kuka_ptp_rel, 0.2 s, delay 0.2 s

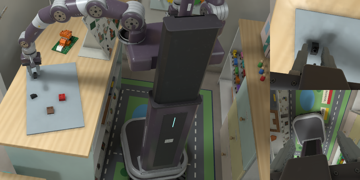R joints -14 22 32 119 0 7 14, 329 -119 958, 0 0 -100, 0 -100 0, 94. L joints 75 75 18 48 0 39 -75, 188 678 817, 0 0 -100, 1 -100 0, 31. Torso joints 808. Base. Camera -1070 444 2065, 64 -17 -75, -18 -98 6

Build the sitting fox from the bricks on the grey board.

L: PTP_REL {A1 0.01, A2 0.18, A3 -0.09, A4 -0.18, A5 0.00, A6 0.10, A7 0.00}
